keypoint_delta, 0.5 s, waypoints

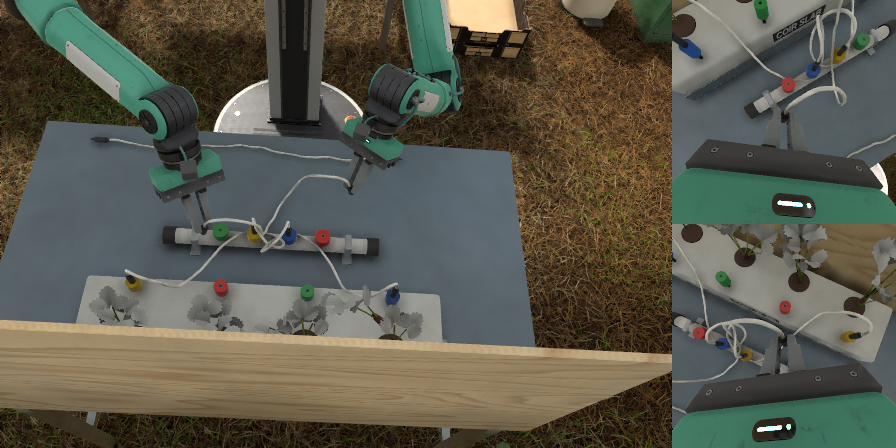R -176 916 479, 19 84 -50, -84 -12 -53, 11. L 100 967 602, -28 85 -45, -74 11 66, 10. Base. Camera 1122, 6 88 47, 100 -7 0

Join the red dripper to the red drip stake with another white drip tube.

R506550477515463457531471473 L479553487479466462468473479 B500500500
